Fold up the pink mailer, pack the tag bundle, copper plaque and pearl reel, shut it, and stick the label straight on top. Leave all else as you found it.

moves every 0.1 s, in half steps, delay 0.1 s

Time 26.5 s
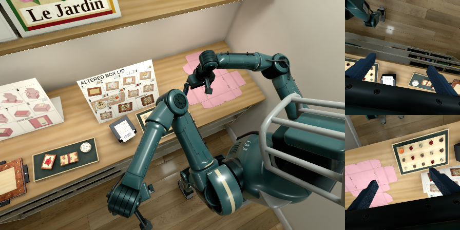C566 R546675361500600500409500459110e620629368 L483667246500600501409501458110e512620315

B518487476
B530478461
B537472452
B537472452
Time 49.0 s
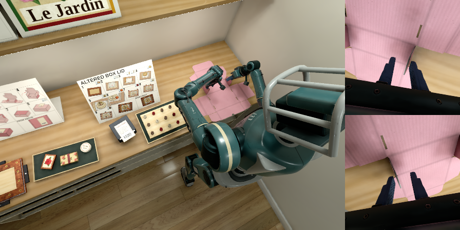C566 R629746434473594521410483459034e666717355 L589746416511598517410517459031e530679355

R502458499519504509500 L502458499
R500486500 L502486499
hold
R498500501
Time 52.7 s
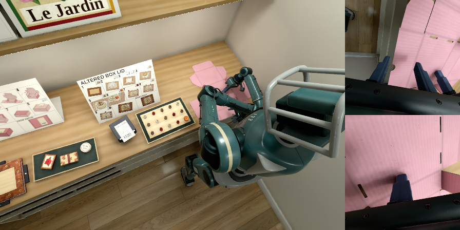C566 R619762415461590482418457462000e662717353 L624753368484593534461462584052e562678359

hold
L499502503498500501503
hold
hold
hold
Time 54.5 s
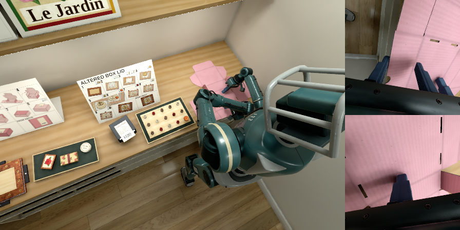C566 R619761415460590484418457462000e662718353 L620758374486594530461467586055e557683357

R504516489 L487472530481498491496
L487472535480498490500
L485474538483498486500
L480478542488498484500
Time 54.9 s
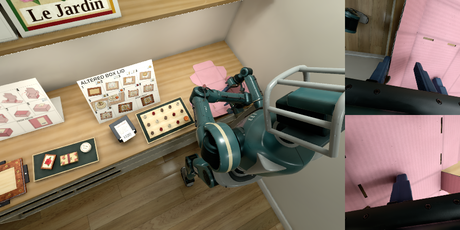C566 R619762415461591484418458462000e662718353 L619752377492599515459483590051e551680358

L476486549496500486500
L474494554503500488500e465488501
L473504556506498489500
L472512555508498488500
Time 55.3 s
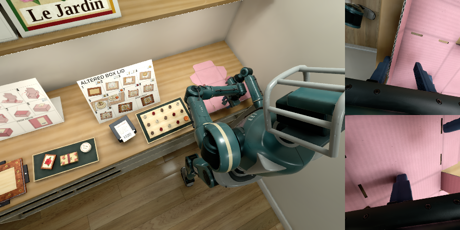C566 R619762415461591484418458462000e662718353 L615749386503599510458492590051e543679358

L474524549508500488500
L476532544508500488500
L481536535508500488500
L486534526508500490500
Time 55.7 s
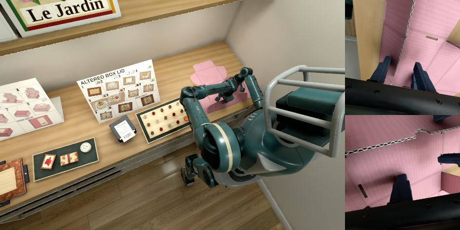C566 R619762415461591484418458462000e662718353 L610752396513598514457493590051e538680356

L488536521507498492500
L488538521
L489538518
L490534516506498504500
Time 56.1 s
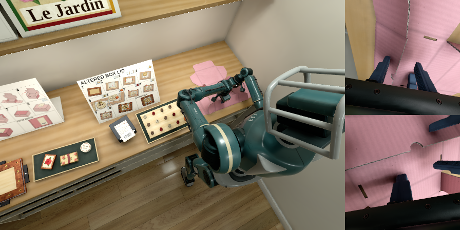C566 R619762415461591484418458462000e662718352 L610754398521597516456495590053e535683354

L490532516
hold
hold
hold
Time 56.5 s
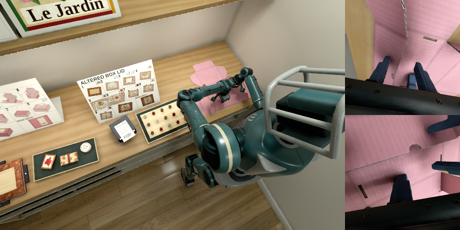C566 R619762415461591484418458462000e662718352 L610755398521597515457496590052e535683354

hold
hold
hold
hold
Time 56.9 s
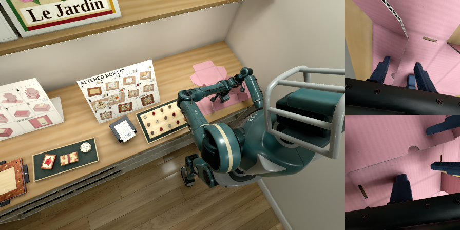C566 R619762415461591484418458462000e662718353 L609756398521596516456495590052e535683354

hold
hold
L493514508
L494502507504500505500
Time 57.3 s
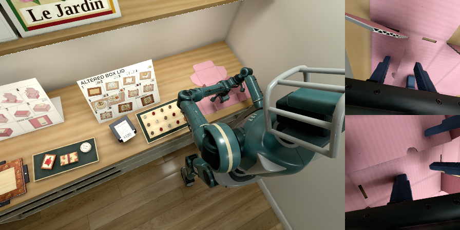C566 R619762415461591484418458462000e662718353 L609757399521596516456494590052e535684354

L495490503503502505500
L499478494502502508500
L506472484499502512500
L512472473497502512500
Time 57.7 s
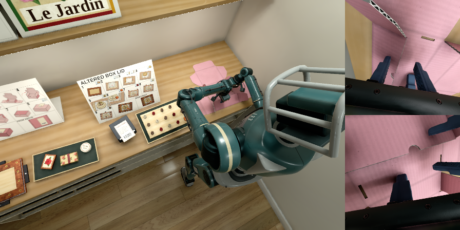C566 R619762415461590483418457462000e662718353 L609754398518597516457493590051e535682355

L516474464495500513500
L520478458497500512500e521482512
L520480458496498511491e518482511
L516468458495492504500
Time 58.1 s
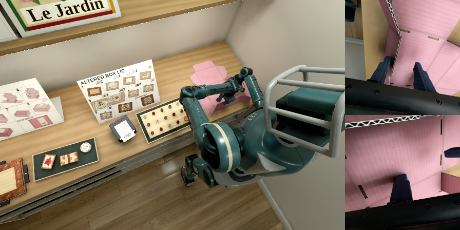C566 R619762415461590483418457462000e662718353 L612748391510599514459491591050e538679357

L507454459495484498491
L499462465494474496500
L493482470493466494494
L492496473493462494500
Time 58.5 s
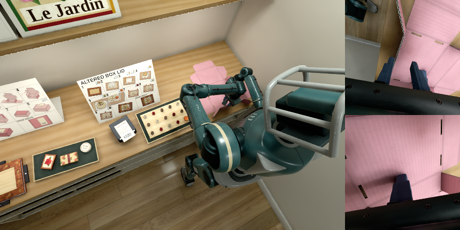C566 R619762415461590483418457462000e662718353 L614741382508599512449494586035e537676358

L490500474493462494494
L489500476493462494500
L489500476492462493494
L489500476492464493500
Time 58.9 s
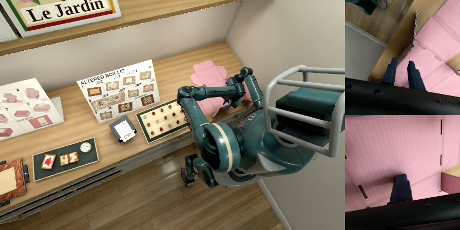C566 R619762415461590483418457462000e662718353 L612740377509599509427500569023e534679356

L489500476491464495496
L490500478492462497500
L491500480494462496497e487510491
L492502482494462496500e487510491
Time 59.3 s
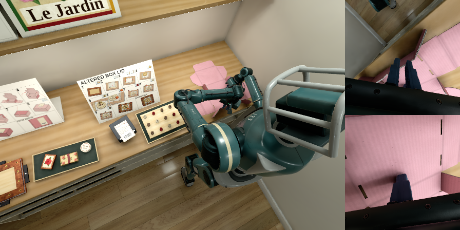C566 R619762415461590483418457462000e662718353 L610739372511599506412507546013e530683353

L492504484494462496500
L495502485495462498500
L495502485495462498500
L496502486495462498500
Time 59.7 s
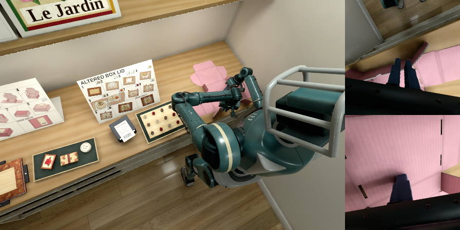C566 R619762415461590483418457462000e662718353 L608740368512599505403511520010e528685351

L497504488496462500497
L499506487496462500500
L498506486496462500493
L496508486496462500500
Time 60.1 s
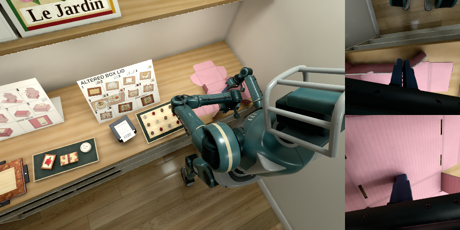C566 R619762415461590483418457462000e662718353 L607740365511599505401511492004e528689349

L495514489496462500500
L495532489496468500500e497520484
L494552492496474500500e496522482
L490572498497486499500
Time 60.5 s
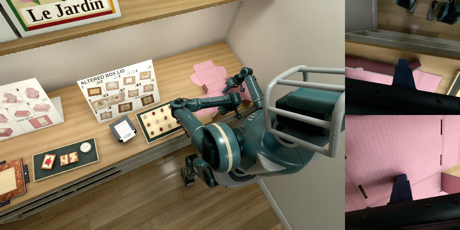C566 R619762415461590483418457462000e662718353 L606744362510599505407511466000e527693346

L482578504
L461562511500500500500
L445536519
L442514536
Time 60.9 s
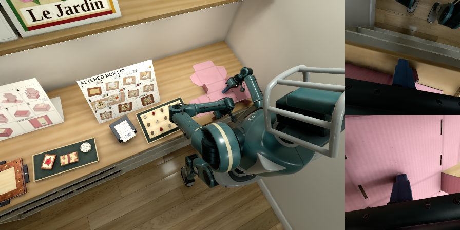C566 R619762415461590483418457462000e662718353 L602758363510599504409511460000e525698341

L451504551
L471500562e493478514
L493500565
L512500563501500497500
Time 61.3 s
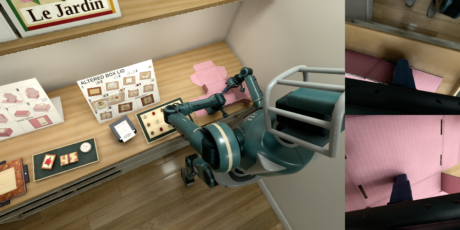C566 R619762415461591483418457462000e662718353 L592760372510599504409511460000e519695340

L522498558503500492500
L536500549505500491500
L548502542505500491500
L561502527505500491500
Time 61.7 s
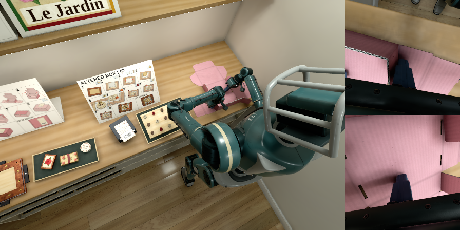C566 R619762415461591483418458462000e662718353 L596760384514599506410515460000e524694344

L564502510505500491500
L552502489
L532502479501500497500
L514500483
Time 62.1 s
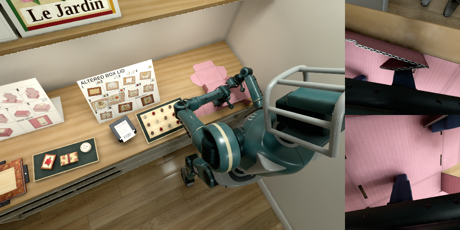C566 R619762415461590483418457462000e662718353 L608760386519598508410521461000e533696346

hold
hold
hold
hold
L501494526502500495500e497490508
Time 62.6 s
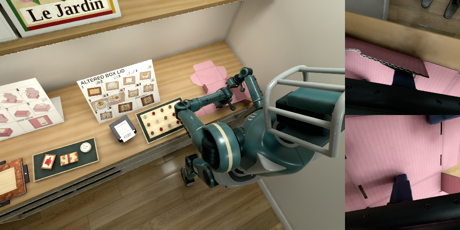C566 R619762415461590483418457462000e662718353 L610760384519598508411521461000e533697345

L500486553505500487500
L501488568509500481500
R504508494 L503496565511500475500
R505474491501500497500 L503510549510500478500
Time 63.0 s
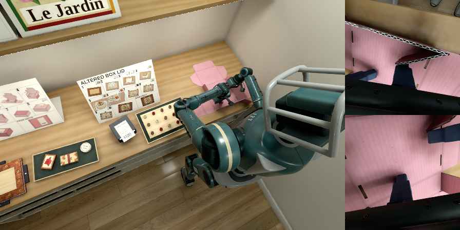C566 R619762415461590483418457462000e662718353 L610758394529595513413532462000e532695346

R510436489504502498500 L502518532508500483500
R527424481517506499500 L500520515505500491500
R545440468528510498500 L499520503
R552454460531512496500e536530421 L499514498
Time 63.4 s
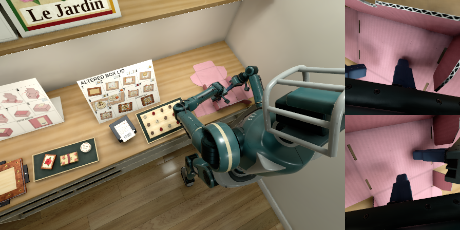C566 R623750411462592491416462461000e664720349 L610761400539591517417542464000e532698344

R555460461531512496500
R559466457531512496500
R565472450531510495500
R570484441525506493500
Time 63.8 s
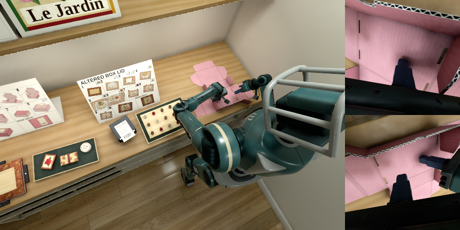C566 R635742403464592516412473461000e673725333 L610761400539590517417543464000e532698344

R574500437519504489500
R576508432516502488500
R574514435512502488500
R554540455499500487500e526484433
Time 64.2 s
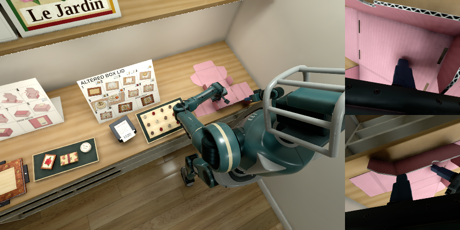C566 R650741389471591531410485460000e684725311 L610761400539590517417543464000e532698344

R532568479484498485500e509494481
R516582501476496487500
R514576516474496488500
R519554535481498491500
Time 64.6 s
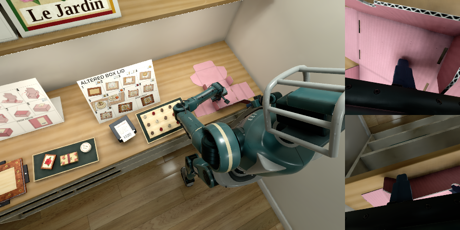C566 R657755385480596520409489459000e688723304 L610761400539590517417543464000e532698344

R522528552489500494500
R512512565489500494500
R494504569484498494500
R474500563478496490500
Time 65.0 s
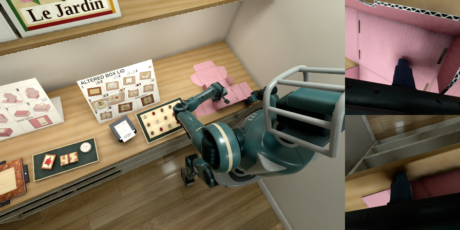C566 R660760396485598510409490460000e688724318 L610761400539590517417543464000e532698344

R457498551475496489500
R447498538482498495500
R443498524491500504500
R439500506495500509500
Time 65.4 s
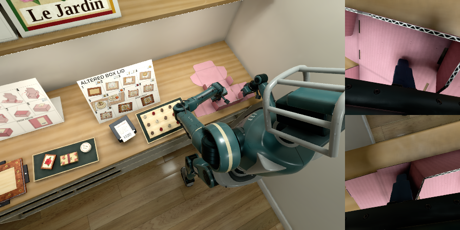C566 R651760406489599495409488460000e681722338 L610761400539590517417543464000e532698344

R437502492496500511500
R439504473496500511500
R449504462497500508500
R474502457498500505500
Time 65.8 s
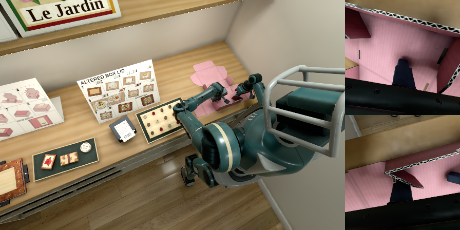C566 R639760403482598492410481460000e674723339 L610761400539590517417543464000e532698344

R496502462
R504502476
hold
hold
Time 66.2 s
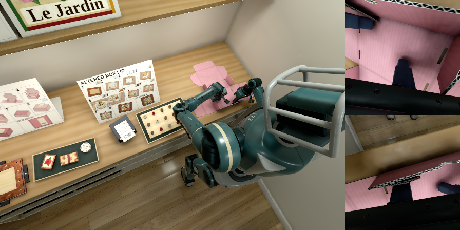C566 R637761396481598492411479460000e674725333 L610761400539590517417543464000e532698344

hold
hold
R489498514497500503500
R477496526496500506500
R468494537495500509500
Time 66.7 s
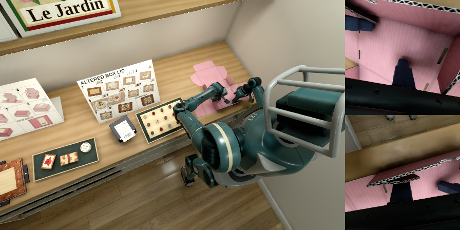C566 R636760398479597491411477461000e673725334 L610761400539590517417543464000e532698344

R471488538500500509500
R482466537510504508500
R495444531524506509510e496502495 L498506496498500501510
R507434525532508507509 L491468495497500503506
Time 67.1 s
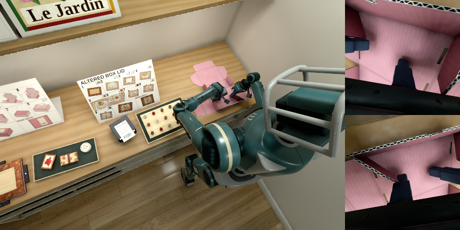C566 R631755405473596495412474461000e669723340 L610761400539590517417543464000e532698344

R516436519536508506515 L480428494495500509513
R524440520532508503500 L468400493494500516500e471446529
R532446522529506502520 L457402487489500523521
R541466527520504500500 L444430480489500525500
